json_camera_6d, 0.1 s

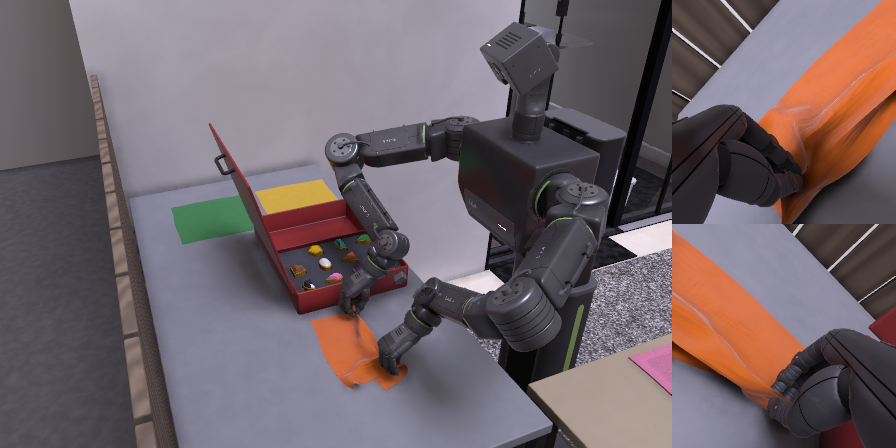R 49 223 1451, 0 86 51, -95 16 -26, 0, tips 13 35 102, 17 47 104, 4 48 104, -11 45 102, -23 46 92. L 124 318 1291, 1 86 50, 95 -16 26, 0, tips 14 -35 104, 17 -43 106, 4 -40 106, -11 -39 102, -23 -40 92. Base. Camera 951, -2 -86 -51
{"right": {"position": [0.049, 0.223, 1.451], "rotation": [0.303, 0.480, -0.823, -0.953, 0.156, -0.260], "gripper": 0.000, "thumb": [0.013, 0.035, 0.102], "index": [0.017, 0.047, 0.104], "middle": [0.004, 0.048, 0.104], "ring": [-0.011, 0.045, 0.102], "little": [-0.023, 0.046, 0.092]}, "left": {"position": [0.124, 0.318, 1.291], "rotation": [-0.300, -0.477, 0.826, 0.954, -0.158, 0.255], "gripper": 0.000, "thumb": [0.014, -0.035, 0.104], "index": [0.017, -0.043, 0.106], "middle": [0.004, -0.040, 0.106], "ring": [-0.011, -0.039, 0.102], "little": [-0.023, -0.040, 0.092]}, "base": [0.000, 0.000, 0.000]}

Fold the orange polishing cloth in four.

{"right": {"position": [0.054, 0.225, 1.454], "rotation": [0.304, 0.481, -0.823, -0.953, 0.158, -0.259], "gripper": 0.000, "thumb": [0.013, 0.038, 0.101], "index": [0.017, 0.045, 0.103], "middle": [0.004, 0.048, 0.104], "ring": [-0.011, 0.045, 0.102], "little": [-0.023, 0.046, 0.092]}, "left": {"position": [0.129, 0.320, 1.294], "rotation": [-0.300, -0.478, 0.825, 0.954, -0.160, 0.255], "gripper": 0.000, "thumb": [0.016, -0.056, 0.094], "index": [0.016, -0.030, 0.100], "middle": [0.004, -0.033, 0.102], "ring": [-0.011, -0.038, 0.102], "little": [-0.023, -0.040, 0.092]}, "base": [0.000, 0.000, 0.000]}
